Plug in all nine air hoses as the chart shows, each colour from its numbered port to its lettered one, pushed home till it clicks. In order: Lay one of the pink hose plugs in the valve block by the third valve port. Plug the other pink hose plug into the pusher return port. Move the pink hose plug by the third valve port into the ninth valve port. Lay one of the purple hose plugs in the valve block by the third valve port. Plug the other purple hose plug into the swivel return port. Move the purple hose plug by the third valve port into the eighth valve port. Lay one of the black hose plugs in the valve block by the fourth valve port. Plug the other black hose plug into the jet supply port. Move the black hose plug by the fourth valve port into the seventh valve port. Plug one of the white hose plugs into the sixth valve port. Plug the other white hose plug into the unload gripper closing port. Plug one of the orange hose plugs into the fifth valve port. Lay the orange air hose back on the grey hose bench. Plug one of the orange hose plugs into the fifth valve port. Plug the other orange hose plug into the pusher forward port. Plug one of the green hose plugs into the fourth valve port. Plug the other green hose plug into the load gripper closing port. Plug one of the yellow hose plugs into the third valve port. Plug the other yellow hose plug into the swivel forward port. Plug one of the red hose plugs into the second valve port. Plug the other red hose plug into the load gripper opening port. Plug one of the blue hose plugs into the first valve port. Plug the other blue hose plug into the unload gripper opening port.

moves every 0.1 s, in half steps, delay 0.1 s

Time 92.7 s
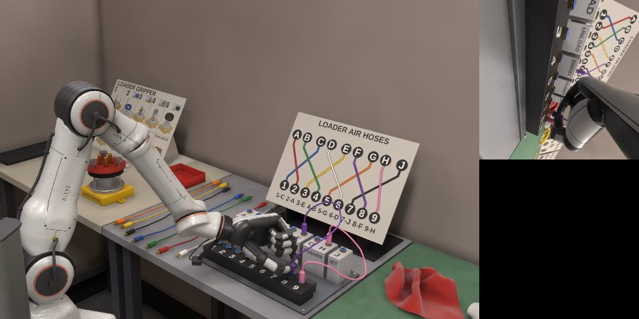C522 R539705578575539447557502582000t524552655i526579657m509564589r486561580l469559572e422593546

R494518498
R494518498
R496522496
R496526494
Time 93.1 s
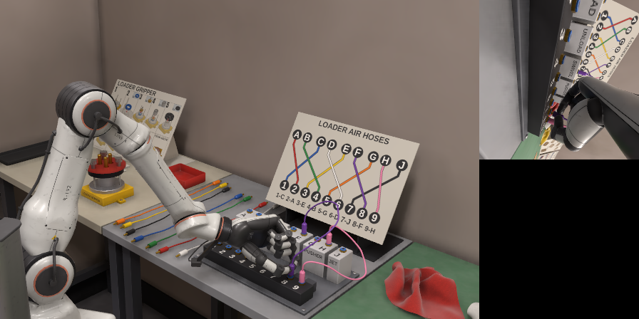C522 R539706578575539447557501582000t523553654i526579657m509564589r486561580l469559572e423594547

R494528494t505526486
R494530494
R494530492
hold
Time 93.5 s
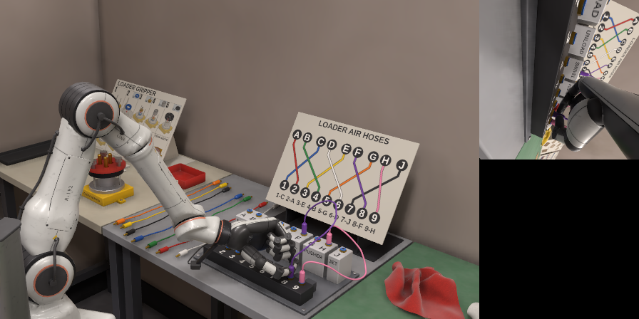C522 R538708579575539447557501582000t521553654i526579657m509564589r486561580l469559572e424595548

hold
hold
hold
R498510496t505518491i504482489
R500500498t501505498i501494498
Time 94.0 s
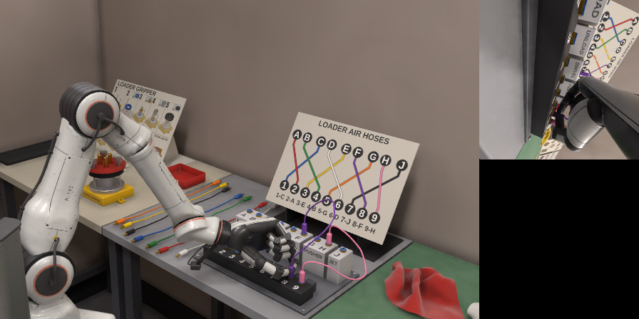C522 R538708579575539447557501582000t521553654i526579657m509564589r486561580l469559572e424594548

R500498498t500499500i500501500
R496494500t500499500
R482478508500496498500t500498500i500502500
R464462520504490498500t500498500i500502500
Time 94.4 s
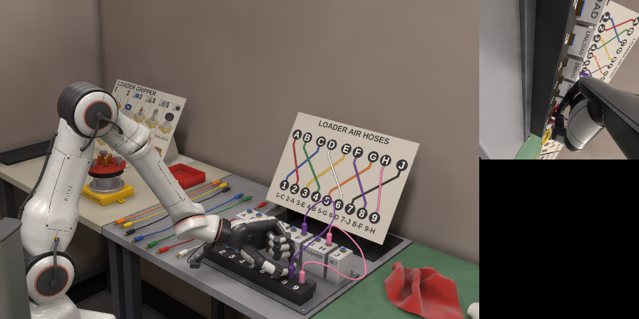C522 R536706579576539448556502583000t522551654i526581658m509564589r486561580l469559572e421593547

R440456537508484504500t500494500i499507499m500499503r500499502l500499502
R423462547510478512500t501495500m500498509r500496505l501498505
R413474553510474520500t502497500m500497511r500497509
R409488555508472526500t502499500i500501500m499499510r500500506l501498507
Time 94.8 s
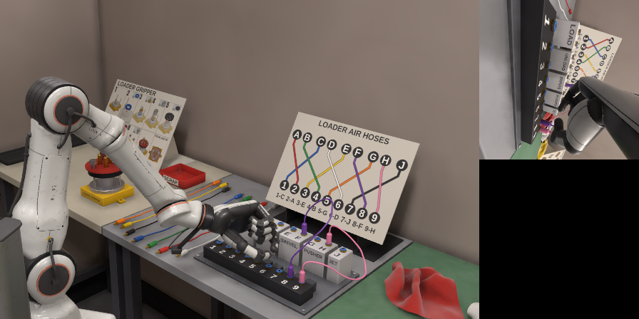C522 R521699590580548463542499591008t523546654i525588657m509562597r486557585l469557577e406589536

R413494553508472530500m499500507r500500504l500500505
R419494553508474532500t501500500m500500503r500500503l500500504
R419494553508474534500m500501503r500500503l501500502
R427494549508474532500r500500503l501500502
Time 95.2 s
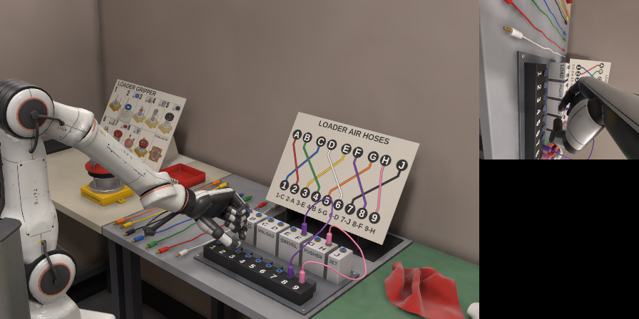C522 R503699603573565481523502597008t524546654i525588657m509561604r486558590l469556582e394588525

R448494535506480526500r500500503l501500502
R472498518502490516500m500500501r500499502l500499502
R480498512502494512500
R480496514502492510500
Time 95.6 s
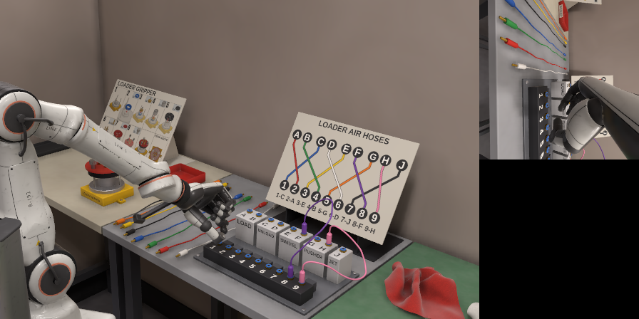C522 R494699608565575490513502599008t524546654i525588657m509562605r486557593l469555585e391588522

R482494514502492510500l501500500
R484496512500494510500
R484498510500494510500
R478498512500494510500
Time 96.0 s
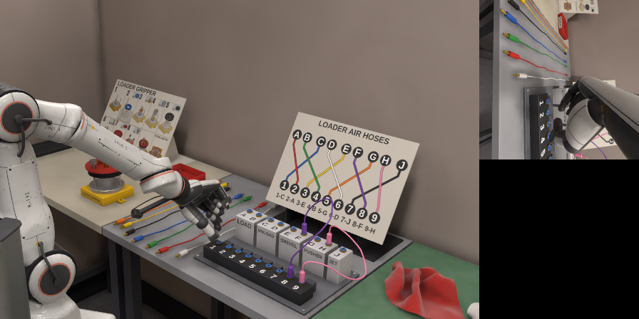C522 R490699611561579494507502600008t524546654i525588657m509562605r486557593l470556585e391588522

R462496524498486520500
R443494541498476530500
R437494547498474534500
R437494549496472536500
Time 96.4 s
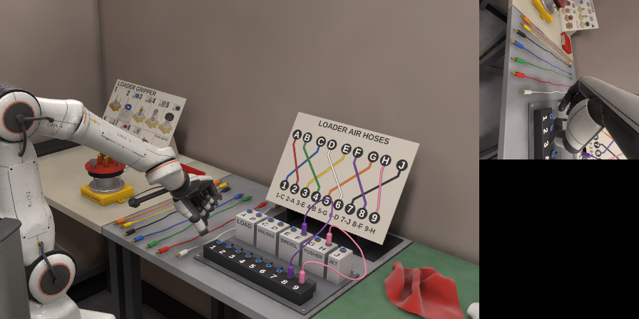C522 R478699619545589501492503600008t524546654i525588657m509562605r486557593l470556585e393588523

R439496549494468538500
R439498547492468538500
R437500549492466536500
R439502549490464536500
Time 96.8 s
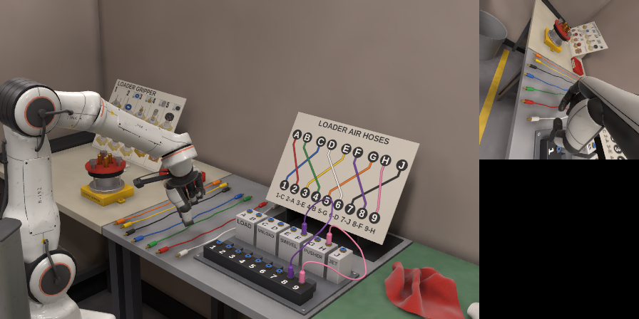C522 R463699630521598502468505594008t524546654i525588657m509562605r486557593l470556585e401588532

R437502551490462534500
R439504551490462532500
R435506551488460530500
R435510551488458528500
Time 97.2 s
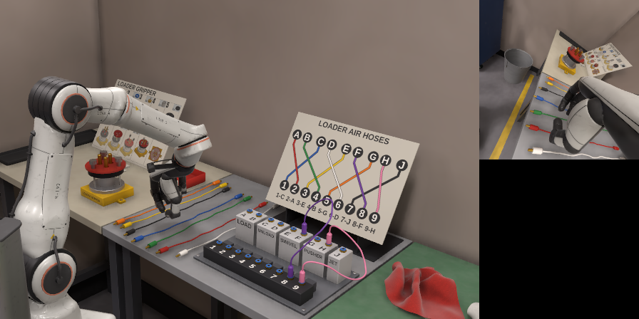C522 R448700640499600495440503580008t524546654i525588657m509562605r486557593l470556585e414592548

R433514553488456524500
R431518555488456522500
R431530553486456520500
R437544547486460518500
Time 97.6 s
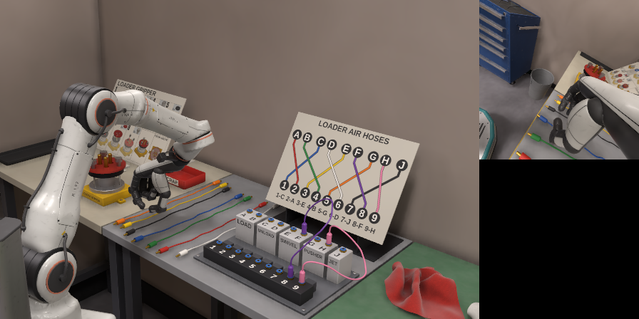C522 R433704651487598482417499556008t524546654i525588657m509562605r486557593l470556585e422601568

R450558537488466516500
R464566526488474514500
R480562514490486510500
R490552506492496506500
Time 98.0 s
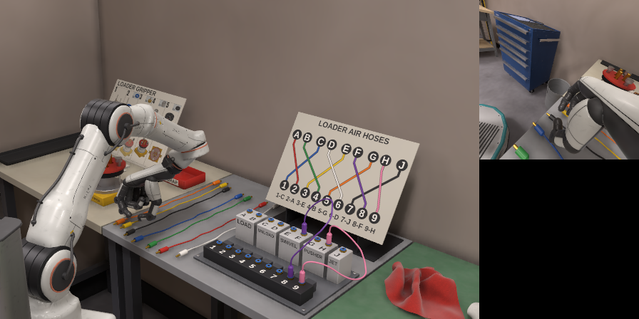C522 R425717657483594470408496538008t524546654i525588657m509562605r486557593l470556585e426616586

R498528500
hold
hold
hold
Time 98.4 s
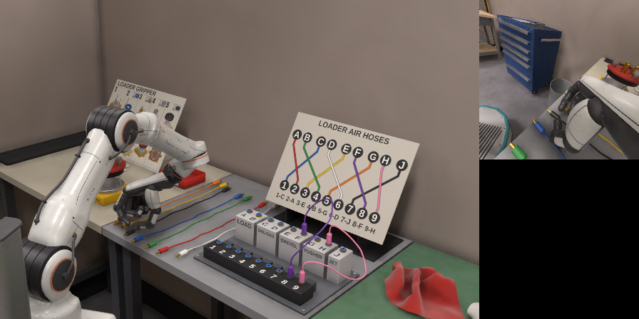C522 R425721657482593468408495538008t524546654i525588657m509562605r486557593l470556585e427618588

R498500498500502500500
R496504496500506500500
R496506494500508500500
R496506492500508500500
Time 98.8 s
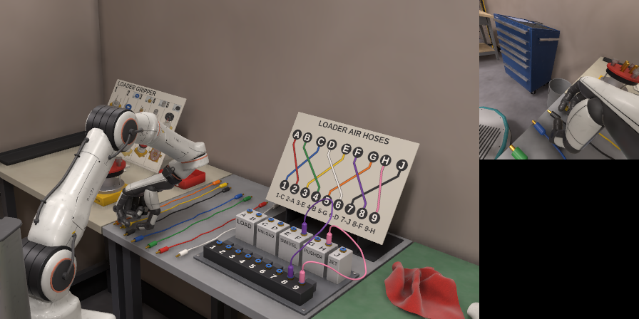C522 R424722657481593469409495542008t524546654i525588657m509562605r486557593l470556585e427617587

R496506494500506500500
R498506496
R500508498
R500508500
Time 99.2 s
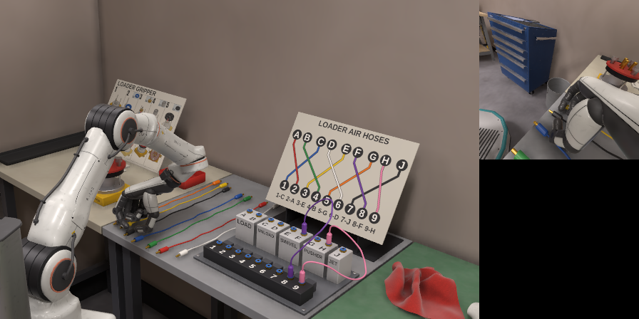C522 R423724656480593469410495544008t524546654i525588657m509562605r486557593l470556585e427617586

R500506498
R500506498
R500506498
R500506498
